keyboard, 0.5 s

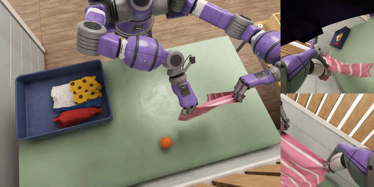R 201 730 221, 18 95 -26, 34 -30 -89, 0, tips 19 46 124, 16 55 126, 5 41 122, -13 47 122. L 412 727 279, -25 85 -47, 97 25 -6, 0, tips 16 -47 125, 22 -56 127, 3 -47 126, -13 -47 122. Base. Camera 1040, 1 93 37, 100 -1 0

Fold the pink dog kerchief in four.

R> f8 s1 e1 L> f10 k6 e8 l7
